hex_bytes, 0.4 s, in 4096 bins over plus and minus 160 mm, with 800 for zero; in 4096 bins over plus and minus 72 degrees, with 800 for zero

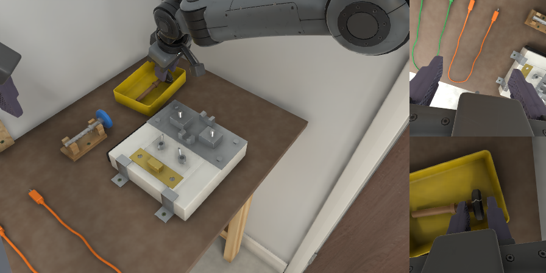R -85 513 664, -19 91 37, 61 -19 77, 27. L -259 290 253, -9 99 5, 44 0 90, 94. Camera 1412, 2 75 66, 100 -2 0

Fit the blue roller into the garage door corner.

8108077DD800800800B34800800800800800800000
